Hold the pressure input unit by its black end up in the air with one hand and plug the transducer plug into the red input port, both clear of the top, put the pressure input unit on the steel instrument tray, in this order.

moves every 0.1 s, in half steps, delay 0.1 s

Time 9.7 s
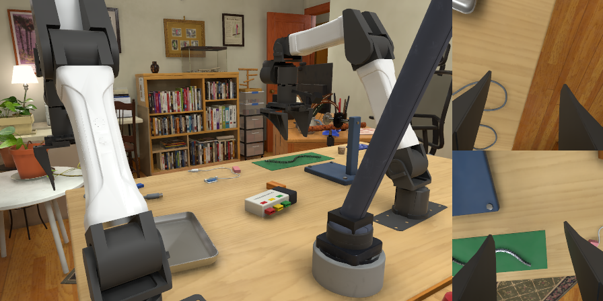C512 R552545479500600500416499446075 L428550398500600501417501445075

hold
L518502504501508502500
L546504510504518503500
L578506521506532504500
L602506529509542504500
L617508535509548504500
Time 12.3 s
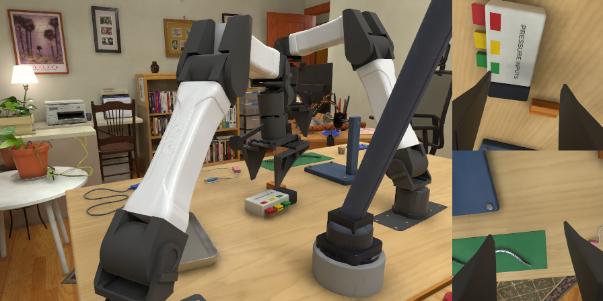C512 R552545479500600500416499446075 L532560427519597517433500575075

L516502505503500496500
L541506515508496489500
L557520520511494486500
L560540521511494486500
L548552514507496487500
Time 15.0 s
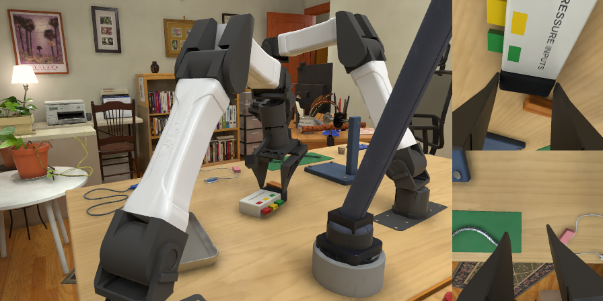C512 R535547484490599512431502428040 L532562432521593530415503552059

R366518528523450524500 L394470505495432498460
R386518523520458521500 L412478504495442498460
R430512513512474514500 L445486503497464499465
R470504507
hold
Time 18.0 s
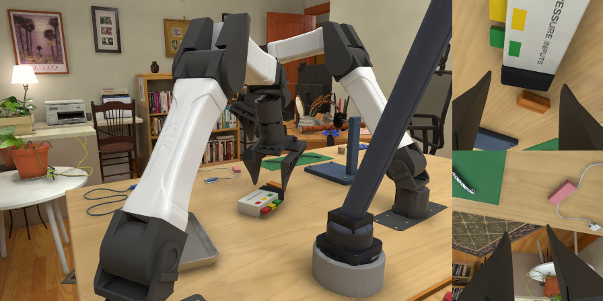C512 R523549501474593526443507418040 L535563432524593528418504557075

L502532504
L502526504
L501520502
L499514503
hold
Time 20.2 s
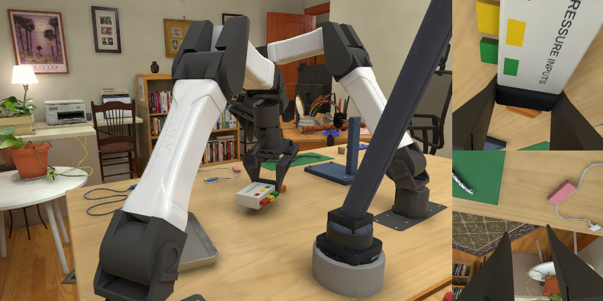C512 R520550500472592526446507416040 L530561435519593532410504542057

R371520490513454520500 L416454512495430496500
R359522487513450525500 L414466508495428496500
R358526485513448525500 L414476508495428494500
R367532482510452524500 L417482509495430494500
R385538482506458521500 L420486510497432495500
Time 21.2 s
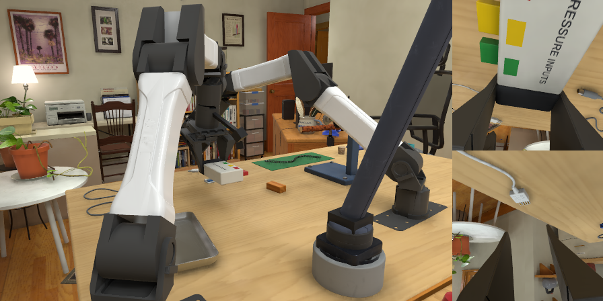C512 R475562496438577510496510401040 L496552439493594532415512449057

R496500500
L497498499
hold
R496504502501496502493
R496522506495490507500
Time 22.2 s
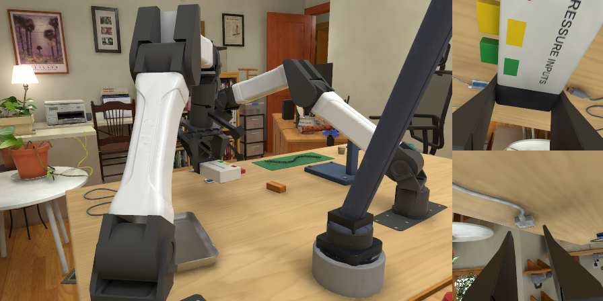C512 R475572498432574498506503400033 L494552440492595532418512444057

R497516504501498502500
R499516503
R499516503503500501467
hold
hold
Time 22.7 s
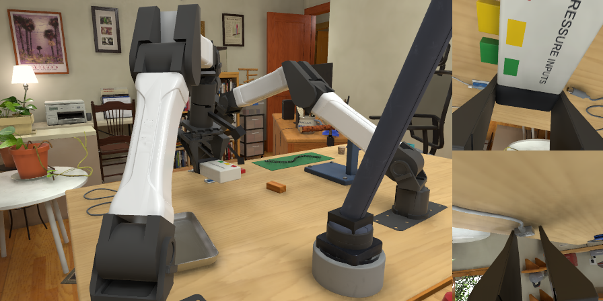C512 R475573496431572495507500400017 L494552440492595532418512444057

R498514514
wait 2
R505486502508498498500 L497500499502496499500
R514456488510492497500 L494500501502494499500
R529430465508486498500 L492500502502490499500
R542418442508478498500 L490498503502490499500
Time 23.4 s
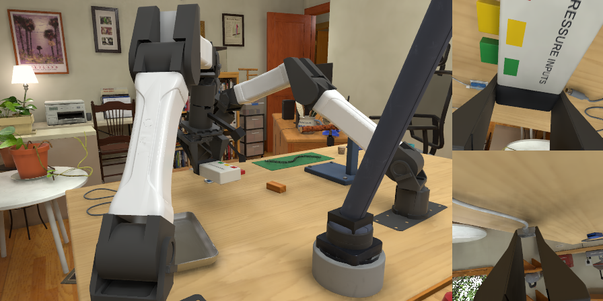C512 R476569494431573494510502401017 L494553440492594532420512442057

R557428419506470499500 L487498502502488499500
R569444402504464498500 L487496502500488500500
R579464392502462499500 L486494503502488499500
R585482389502460499500 L487494502502488499500
R586492386503460501500 L487496502502488499500
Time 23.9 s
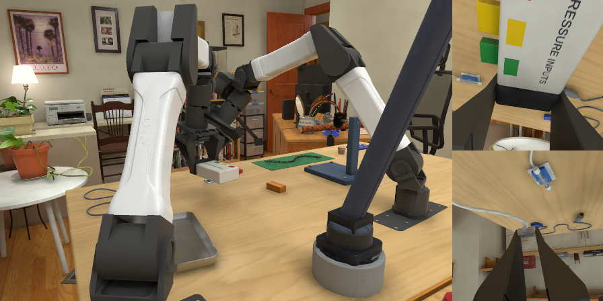C512 R492556472436574479538506408017 L491553440489594531425513435057

R583498386501460502500 L490494503502490499500
R579500386501460502500 L492494502502490499500
R573502388500462500500 L492492502502490499500
R558502398500468500500 L494492501
R541500409500474500500 L494492501500494500500
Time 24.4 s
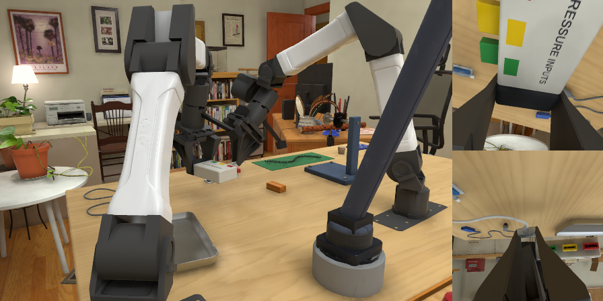C512 R509556446444574462563508423017 L489552441487594531430513430057

R518500430501482502500 L494492501500494500500
R501500450501490502500 L494494501500494500500
R495500473
R496498488
L497500499500498500500
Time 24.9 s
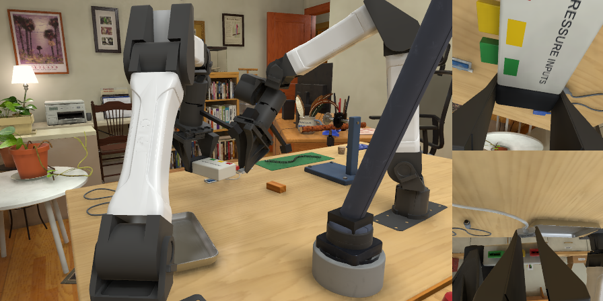C512 R510556436447573457570509429017 L488551441486594531432514428057

hold
R501500502
R501498502
R500488496496502497500
R500478491492506497500
R498474487489508497500
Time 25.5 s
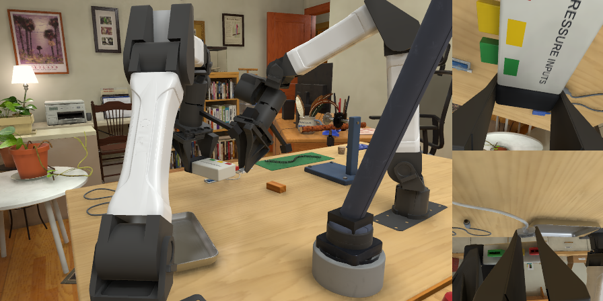C512 R510555435447573457569507428017 L488551441486594531432513428057

R497478486489506497500
R495484487492504497500
R496490488
hold
R498496496
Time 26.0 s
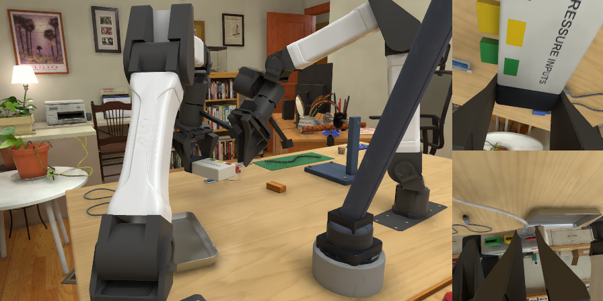C512 R510551433447572455566502425017 L488551441486594531432513428057

hold
hold
R499500498498496501500
R500502500496492502500
R500504500496488502500
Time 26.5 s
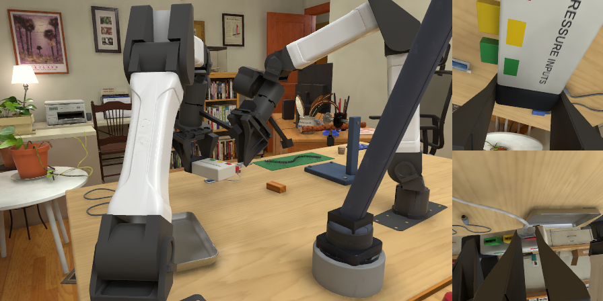C512 R510551433448572454568502427017 L488551441486594530432513428057

R500502500498488501500
hold
R500500500498494501500
hold
hold
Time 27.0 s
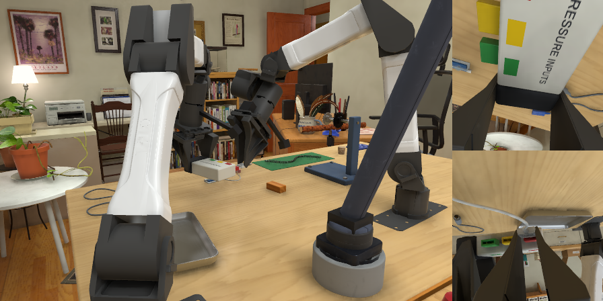C512 R510552434450571450572502431017 L488551441486594530432513428057

hold
R498498496
R499496494
R495494494 L502498504502498499500
R492494493 L503498505504496498500
R487494488497500504500 L506494512506496495500
R485492483496498506500 L511492521510494493500
R480488479494496510500 L515488530513492491500
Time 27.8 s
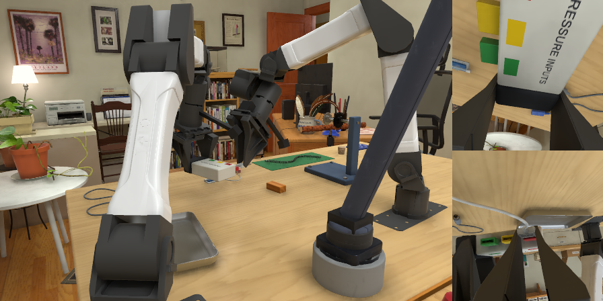C512 R509552433451572450572501431017 L488551441486594530432513428057

R478486475492494511500 L519484537517488489500
R480486479 L521484541518488486500
hold
hold
hold
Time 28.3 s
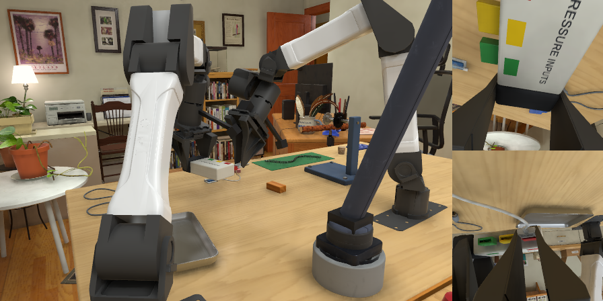C512 R508551431450571450573502431017 L488551441485594530432512427057

R474476466485492514500 L540476565532484475500
R462464452480486522500 L556466588544478464500
R453454439474482529500 L572452609553474455500
R445446432471480535500 L580438630559468448500
R444446434471480535500 L578434631559468448500
R447448440472480537500
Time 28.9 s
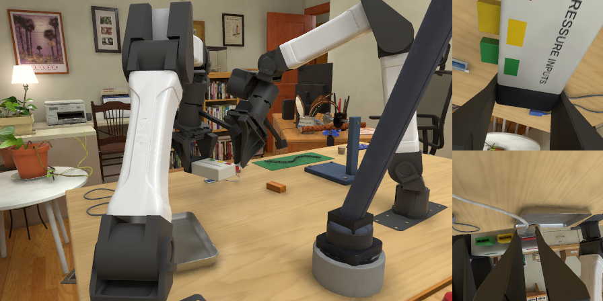C512 R507551429452571448573501432017 L488551441486594531433514427058

L581436632
hold
R451452449474482536500 L576440627558472450500
R465468466481488525500 L555460595542480463500
R481486489491496514500 L530484559523490479500
R498500510500502504500 L508502520507500492500
R512510523504506495500 L490514489493508504500
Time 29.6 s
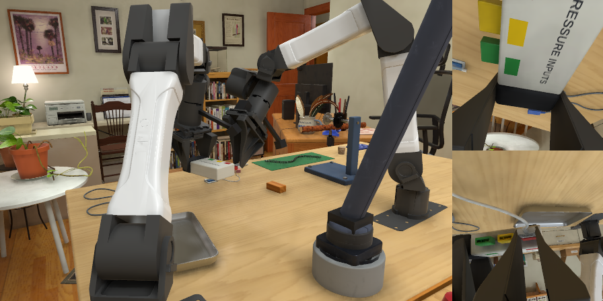C512 R507551429451571449573501432017 L488551440485594530433512427057

R513510520506506495500 L485514480489510505500
L488510481
R504502503502500499500 L496506493496504505500
R498496496499498503500 L504502503500500500500
L504500503502498499500
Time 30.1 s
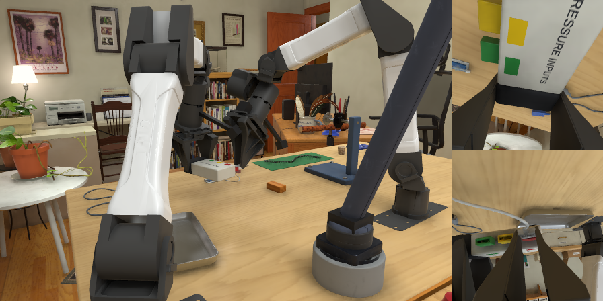C512 R508552431451572451572501430017 L488552441486594530432513428057

hold
hold
hold
R495496498499498503523
hold
hold
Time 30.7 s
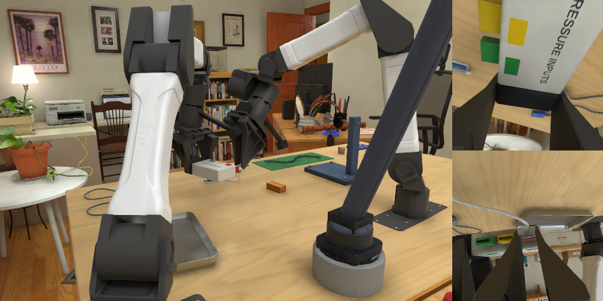C512 R508552431451572451572501430019 L488552441487595530432513428057

hold
R500494500
R512478510
R529460521499498503500
R550452542
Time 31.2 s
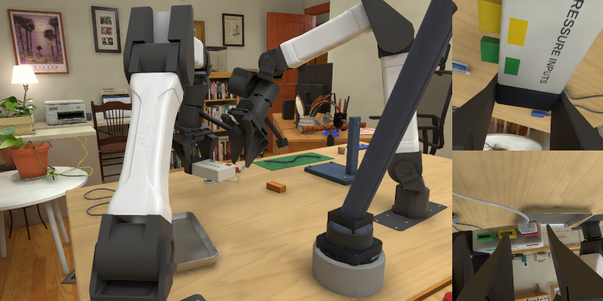C512 R510548433451572451572501431040 L488552441486595530432513428057

R568456557 L499500498501502502500
R578468565 L492500475501512502500
R576480565 L482498447502524504500
R567488556498500501500 L476500413503536505500
R551494543 L469508397503544505500
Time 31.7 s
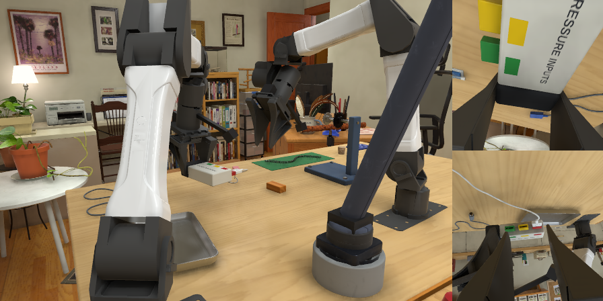C512 R525542446451572451572502431040 L486552434487594531426511434057

R531496525 L468512384503548505500
L468516381504550507500
L471524382504548507500
L474532392503544505500
L479536412504536503500
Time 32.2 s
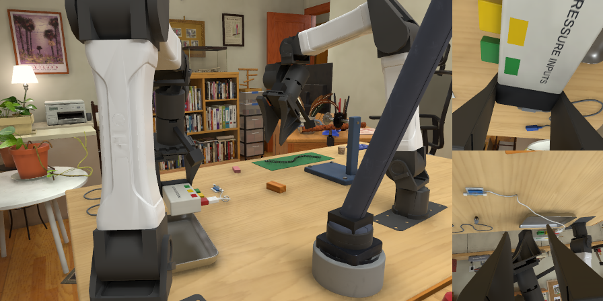C512 R531542451451572450572501431040 L477557405495593536405507469057

L486534438504528503500
L493524465
L497510486503508501500
hold
hold
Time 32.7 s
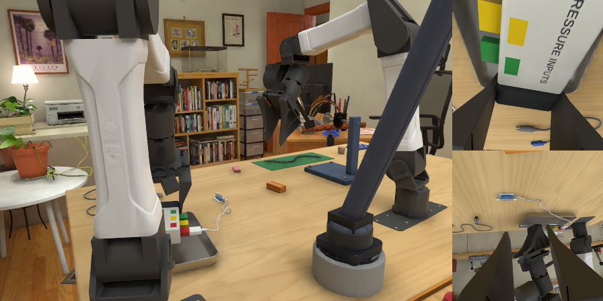C512 R531542451451572450572501431040 L475562396497593537402505481057

L510514497501502497500
L514526493
L512530494
L508526498499500498500
L503520501
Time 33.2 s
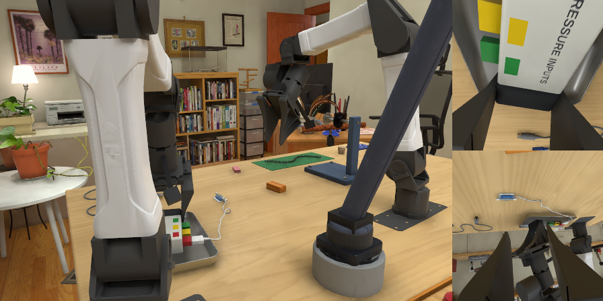C512 R531542451451572450572501430040 L477567395499593537402506481057

L502516499
hold
hold
L503504501499500498516
hold
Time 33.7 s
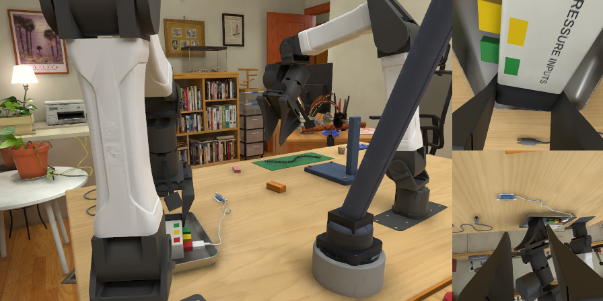C512 R531542451451572450572501431040 L477569395499593537402506481070

hold
L501500502
L501496502
L503474501502500499500
L503446496
L502418486
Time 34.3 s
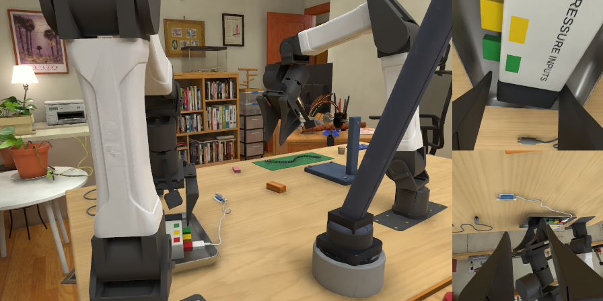C512 R531542451451572450572501431040 L477566395499593537402506481073

L503406471
L509410455500500500500
L510424445
L509446444
L508462451
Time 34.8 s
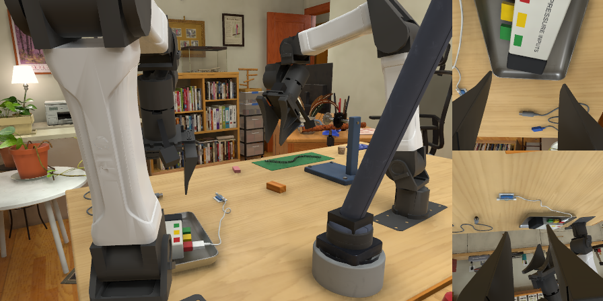C512 R531542451451572450572501431040 L479546386499593537402506481073

L506480468
hold
L500498496
hold
hold
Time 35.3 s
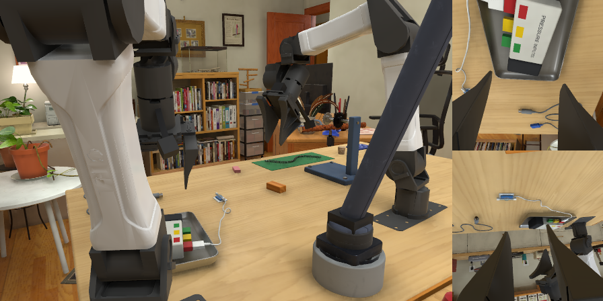C512 R531542451451572450572501431040 L479543382499593538402507482073

hold
hold
hold
hold
hold
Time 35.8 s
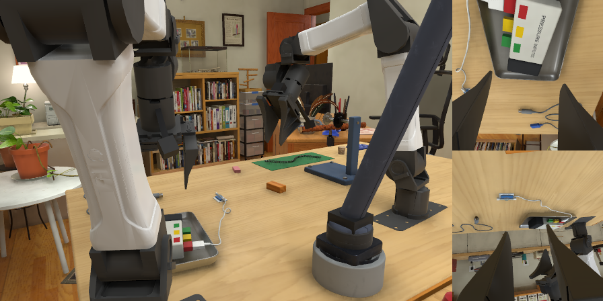C512 R531542451451572450572501431040 L479543382499593538402507482073

done
